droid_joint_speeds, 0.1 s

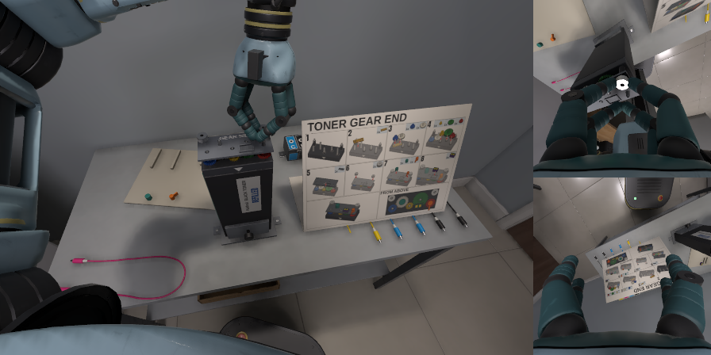R joints 158 49 -116 94 -45 115 135, 362 -251 495, 0 0 -100, 0 100 0, 112, tips 19 -66 131, 19 66 131, -19 66 131, -19 -66 131. L joints 118 30 -97 91 -52 105 -31, 406 101 339, -26 2 -97, -7 -100 0, 12, tips 19 14 131, 19 -14 130, -19 -6 128, -19 6 128. Torso joints 620. Base. Camera 126 17 593, 59 15 -79, 25 -97 0

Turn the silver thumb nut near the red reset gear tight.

[-0.01, 0.00, 0.00, 0.00, 0.00, -0.01, 0.00, 0.00, 0.000, 0.000, 0.000, 0.000, 0.000, 0.000, 0.000, 0.000, 0.000, 0.000, 0.000, 0.000, 0.42, -0.20, -0.45, 0.08, -0.11, -0.06, -2.28, 1.00, 0.000, 0.000, 0.000, 0.000, 0.000, 0.000, 0.000, 0.000, 0.000, 0.000, 0.000, 0.000, 0.003, 0.000, 0.000, 0.00]
